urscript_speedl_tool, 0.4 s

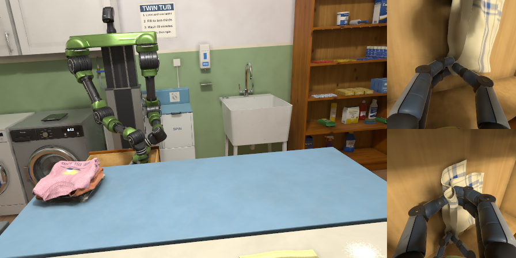R -393 727 1441, -48 88 -5, -87 -48 -7, 0, tips 0 -6 141, 12 10 144, -12 10 145. L -387 727 1570, -33 91 -24, -93 -35 -4, 0, tips 0 9 145, 12 -3 147, -12 -4 146. Base. Camera 1458, -2 31 95, 100 6 0

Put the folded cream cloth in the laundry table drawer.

speedl(in_tool([0.001, -0.012, -0.003, 0.06, -0.01, 0.00]), a=5) # right
rq_move(255) # right
set_thumb([0.000, 0.000, 0.000]) # right
set_index([0.000, 0.000, 0.000]) # right
set_middle([0.000, 0.000, 0.000]) # right
speedl(in_tool([0.000, -0.008, -0.002, 0.01, 0.00, 0.00]), a=5) # left
rq_move(255) # left
set_thumb([0.000, 0.000, 0.000]) # left
set_index([0.000, 0.000, 0.000]) # left
set_middle([0.000, 0.000, 0.000]) # left
set_base([0.000, 0.000, 0.000])
